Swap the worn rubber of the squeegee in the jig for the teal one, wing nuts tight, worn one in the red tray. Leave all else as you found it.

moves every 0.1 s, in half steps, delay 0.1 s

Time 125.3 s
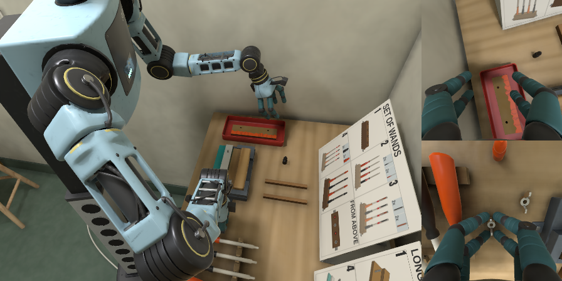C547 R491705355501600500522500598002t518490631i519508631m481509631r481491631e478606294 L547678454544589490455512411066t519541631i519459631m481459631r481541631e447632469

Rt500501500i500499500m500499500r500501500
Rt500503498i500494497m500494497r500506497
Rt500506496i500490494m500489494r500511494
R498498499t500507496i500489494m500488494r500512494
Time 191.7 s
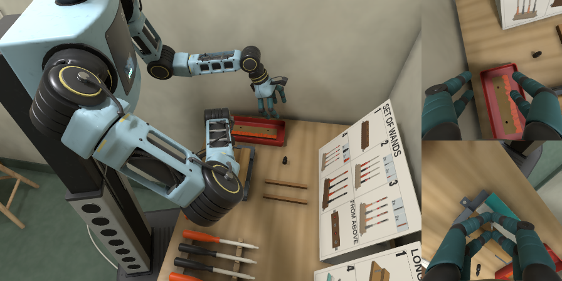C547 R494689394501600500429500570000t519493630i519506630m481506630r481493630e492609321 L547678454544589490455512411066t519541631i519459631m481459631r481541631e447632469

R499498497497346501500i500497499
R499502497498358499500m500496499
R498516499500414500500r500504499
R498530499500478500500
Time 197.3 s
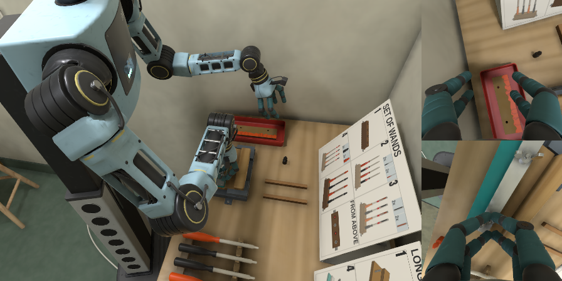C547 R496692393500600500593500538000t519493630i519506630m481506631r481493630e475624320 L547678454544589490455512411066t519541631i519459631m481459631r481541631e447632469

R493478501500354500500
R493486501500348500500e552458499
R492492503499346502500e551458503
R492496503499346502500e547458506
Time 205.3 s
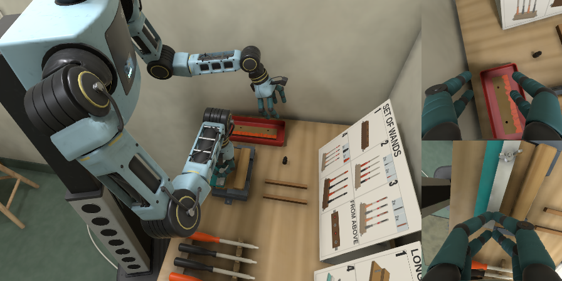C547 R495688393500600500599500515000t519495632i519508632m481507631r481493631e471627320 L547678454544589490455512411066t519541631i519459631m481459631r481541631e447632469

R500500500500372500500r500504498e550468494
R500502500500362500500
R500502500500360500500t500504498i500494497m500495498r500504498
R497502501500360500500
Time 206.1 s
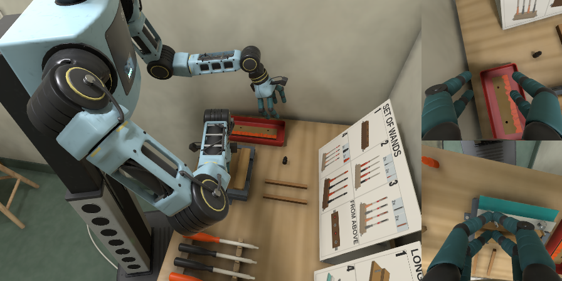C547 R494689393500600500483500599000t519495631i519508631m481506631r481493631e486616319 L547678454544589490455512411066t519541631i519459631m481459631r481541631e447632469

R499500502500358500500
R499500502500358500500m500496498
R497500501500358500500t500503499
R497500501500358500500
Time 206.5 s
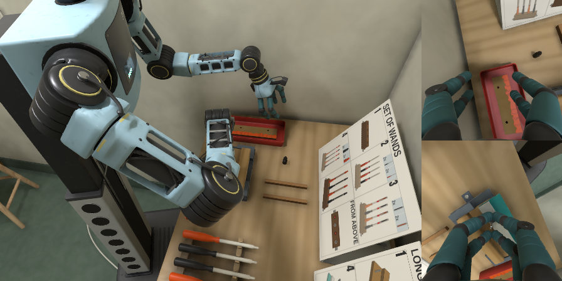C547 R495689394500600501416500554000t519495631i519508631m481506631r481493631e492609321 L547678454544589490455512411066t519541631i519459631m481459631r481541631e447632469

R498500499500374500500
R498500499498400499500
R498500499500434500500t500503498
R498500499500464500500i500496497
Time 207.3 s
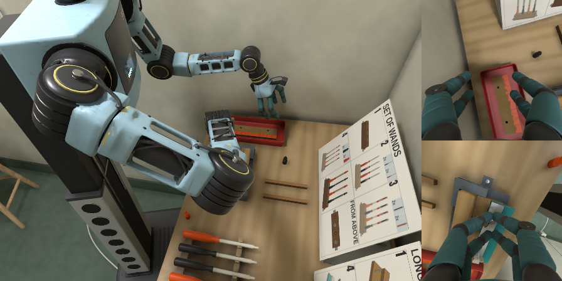C547 R495692394500600500401500488000t519495630i519508631m481506631r481493631e495606324 L547678454544589490455512411066t519541631i519459631m481459631r481541631e447632469

R498510499
hold
Ri500496498m500497498
hold
R498498499500508500500
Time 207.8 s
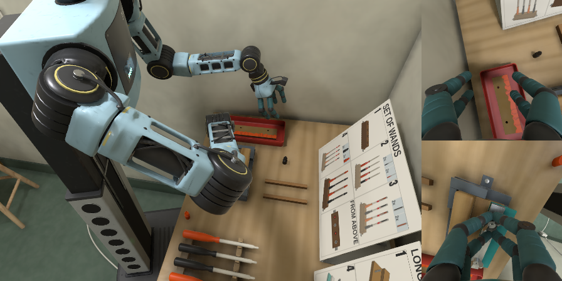C547 R495694394500600500401500488000t519495631i519508631m481506630r481493630e495607324 L547678454544589490455512411066t519541631i519459631m481459631r481541631e447632469

R498498499500546500500
R498498499500590500500e486518492
R498500499500622500500i500497499
R498500499500636500500
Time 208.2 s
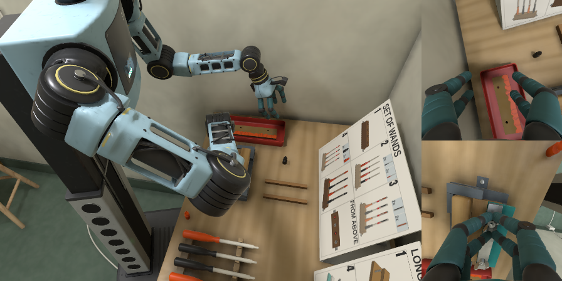C547 R495694394500600500402500519000t519495631i519508630m481506630r481493630e493609323 L547678454544589490455512411066t519541631i519459631m481459631r481541631e447632469

R498500499500640500500t500502499i500497499
R498500499500638500500
R498500499500624500500
R498500499500604500500t500502499i500498499
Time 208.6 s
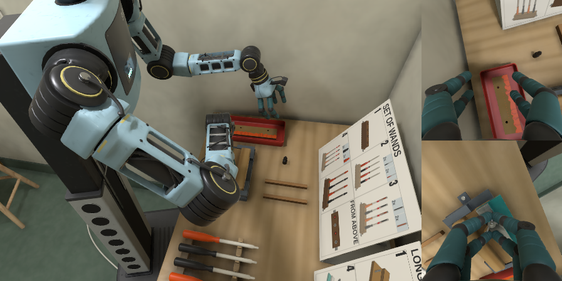C547 R494694394499600500444499583000t519494631i519507630m481507630r481494630e487615321 L547678454544589490455512411066t519541631i519459631m481459631r481541631e447632469

R498500499500576500500
R498500499500494500500
hold
Rt500502499
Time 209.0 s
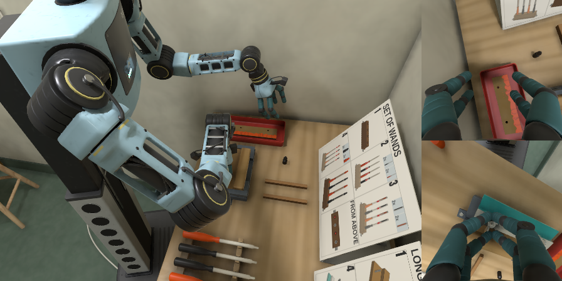C547 R494694394499600500469500595000t519494631i519507630m481507630r481494630e486616321 L547678454544589490455512411066t519541631i519459631m481459631r481541631e447632469

Ri500498499
R498498499
R498498499500498500500
R498496499501474498500
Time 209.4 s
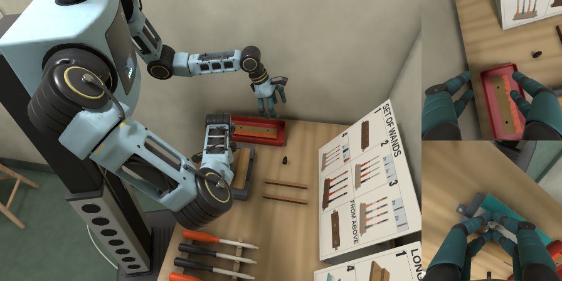C547 R494694394499600500462499592000t519494630i519508630m481507630r481494630e486616321 L547678454544589490455512411066t519541631i519459631m481459631r481541631e447632469

R498494499501440498500
R498480499501404498500
R500462500501384498500
R501460513503402493500i500497499
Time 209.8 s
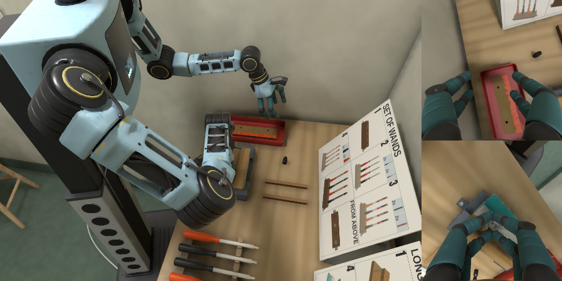C547 R494692394500600501432500573000t519494630i519508630m481507630r481494630e490612321 L547678454544589490455512411066t519541631i519459631m481459631r481541631e447632469

R506470535510436487500
R511484565515464484500
R517492587517476485500
R523496604507478492500t500502499
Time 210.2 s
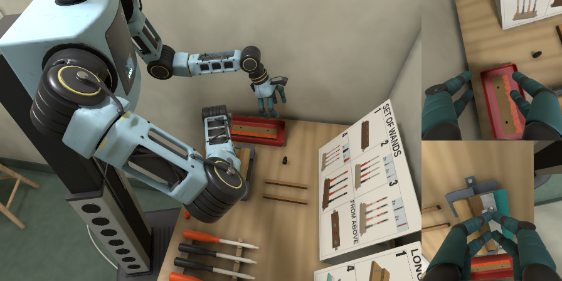C547 R496687401506600507409503542000t519494630i519508630m481507630r481494630e493610325 L547678454544589490455512411066t519541631i519459631m481459631r481541631e447632469

R525498609494480504500
R521504594485482511500
R514510568482488512500
R505510536488492508500
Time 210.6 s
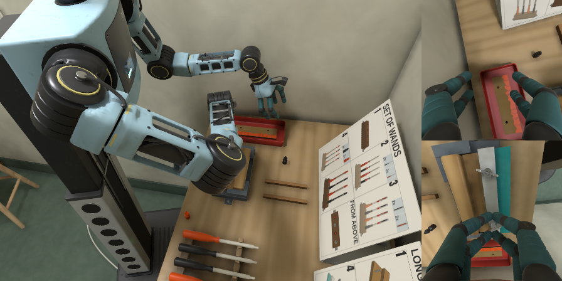C547 R500688417503600504405502530000t519495630i519508630m481507630r481494630e493610344 L547678454544589490455512411066t519541631i519459631m481459631r481541631e447632469

R500506515
R497514503
R499530497
R499530497
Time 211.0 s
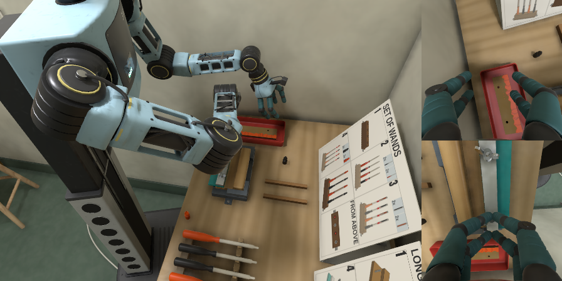C547 R501690421500600500404500528000t519495630i519508630m481507630r481494630e492611349 L547678454544589490455512411066t519541631i519459631m481459631r481541631e447632469

R498520499
hold
hold
hold
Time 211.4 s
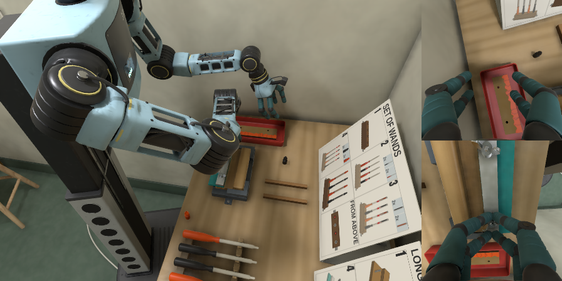C547 R501694421500600500404500528000t519495630i519508630m481507630r481494630e491611350 L547678454544589490455512411066t519541631i519459631m481459631r481541631e447632469

R499498497500528500500
R499498497500556500500e496504500
R499500497500578500500t500502499
R497500497500584500500
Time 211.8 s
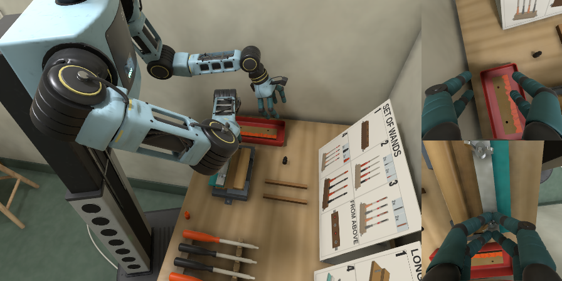C547 R501693421500600500411500545000t519495630i519508630m481507630r481494630e490612349 L547678454544589490455512411066t519541631i519459631m481459631r481541631e447632469

R496500499500586500500i500497499
R496500499500586500500
R496500499500586500500
R497500497500582500500r500502499
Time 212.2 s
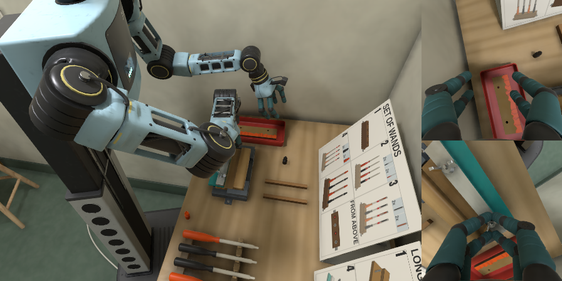C547 R501693421500600500443500582000t519494630i519506630m481507630r481494630e488615349 L547678454544589490455512411066t519541631i519459631m481459631r481541631e447632469

R497500497500560500500m500497499
R498498499500498500500
Ri500499499
hold
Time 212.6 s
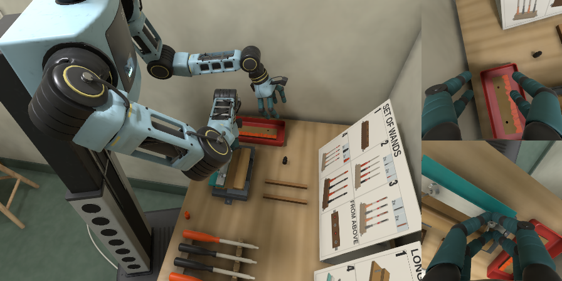C547 R501693421500600500466500594000t519494630i519506630m481507630r481494630e487616349 L547678454544589490455512411066t519541631i519459631m481459631r481541631e446632469

hold
R499500497
R499500497500498500500
R499498497500476500500
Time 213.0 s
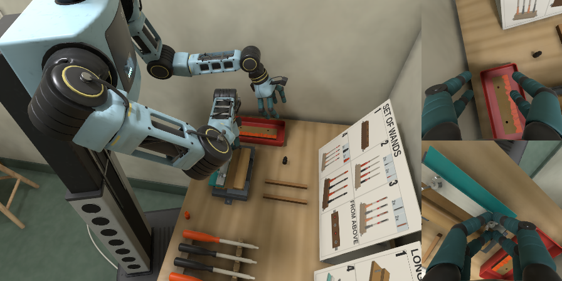C547 R501693421500600500457500590000t519494630i519508630m481507630r481493630e487616349 L547678454544589490455512411066t519541631i519459631m481459631r481541631e447632469

R499498497500444500500
R499484497500408500500i500497499
R499466497500386500500
R495450485504408495500t500497501i500502501m500502500r500497501
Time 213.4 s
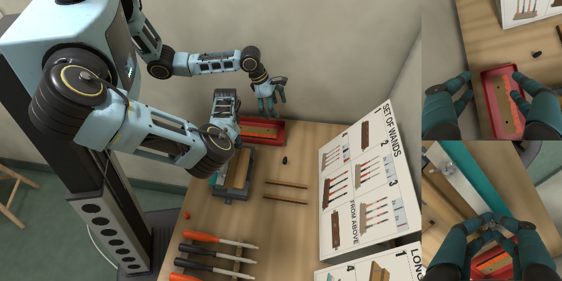C547 R501691421500600500423500564000t519494630i519508630m481507630r481493630e490613348 L547678454544589490455512411066t519541631i519459631m481459631r481541631e447632469

R489442468511456489500t500482502i500517502m500516502r500483502
R484440438520504482500t500469501i500529501m500529501r500471501
R476438409530534478500t500470500i500529500m500529500r500471500e505490351
R472436388537546476500
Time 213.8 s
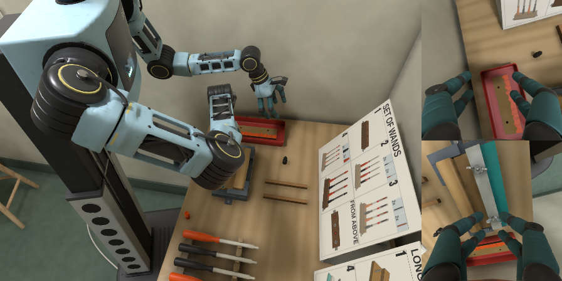C547 R499682413509599509415503553046t519468632i519530632m481529632r481471632e493610333 L547678454544589490455512411066t519541631i519459631m481459631r481541631e447632469

R468436380541550478500t500493499i500509499
R471444394537544482500
R476456419530534488500r500499500
R485474451520522493500
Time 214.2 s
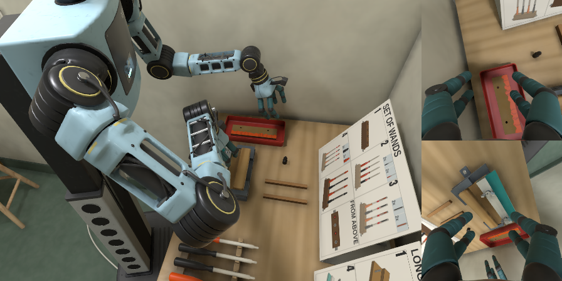C547 R495672395525593526431498572062t519461631i519539631m481539631r481461631e486608306 L547678454544589490455512411066t519541631i519459631m481459631r481541631e447632469

R493488476
Rt500501500i500499500m500499500r500501500
hold
hold
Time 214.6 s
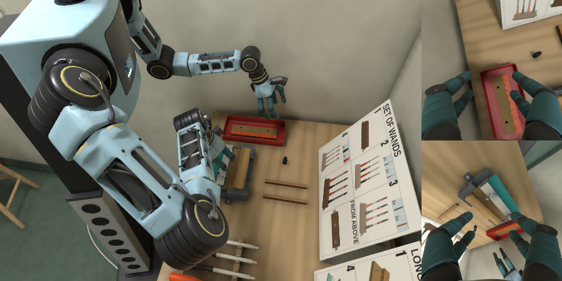C547 R494670392528592529434496575062t519461631i519539631m481539631r481461631e484607301 L547678454544589490455512411066t519541631i519459631m481459631r481541631e447632469

R498498499
hold
hold
hold
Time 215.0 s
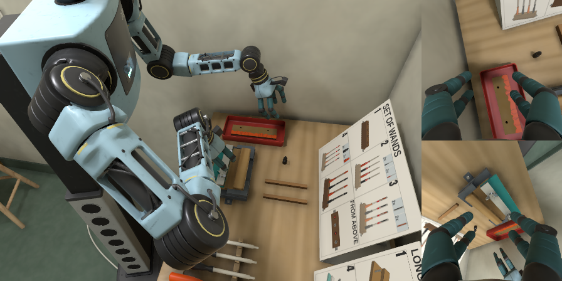C547 R494670392528592529435496576061t519462631i519538631m481538631r481462631e484607301 L547678454544589490455512411066t519541631i519459631m481459631r481541631e447632469

hold
hold
hold
hold
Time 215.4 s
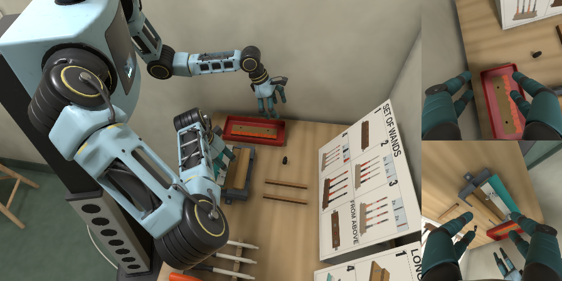C547 R494670392528592529435496576061t519462631i519538631m481538631r481462631e484607301 L547678454544589490455512411066t519541631i519459631m481459631r481541631e447632469

done
